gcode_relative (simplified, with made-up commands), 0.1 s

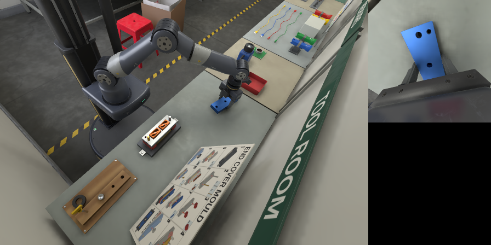R 579 318 15, 0 0 -100, 97 -25 0, 58. Base. Camera 711 -314 721, -26 46 -85, 78 62 9

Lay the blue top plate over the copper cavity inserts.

G91 G1 X0.0 Y0.0 Z5.5 A0.0 B0.0 C0.0 S47.9
